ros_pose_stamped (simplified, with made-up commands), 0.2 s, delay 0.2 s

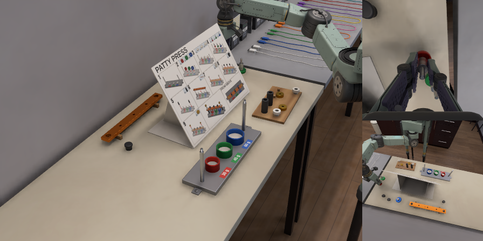R 789 -190 925, 0 0 -100, -18 -98 0, 16. Base. Camera 51 1339 1756, 44 -70 -56, -86 -51 -4
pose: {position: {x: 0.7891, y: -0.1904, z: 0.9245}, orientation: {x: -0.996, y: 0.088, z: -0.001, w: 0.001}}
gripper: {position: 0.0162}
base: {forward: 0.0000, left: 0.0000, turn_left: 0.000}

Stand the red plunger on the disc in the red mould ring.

pose: {position: {x: 0.7225, y: -0.1530, z: 0.9868}, orientation: {x: -0.997, y: 0.080, z: 0.000, w: -0.002}}
gripper: {position: 0.0110}
base: {forward: -0.0001, left: 0.0001, turn_left: 0.000}
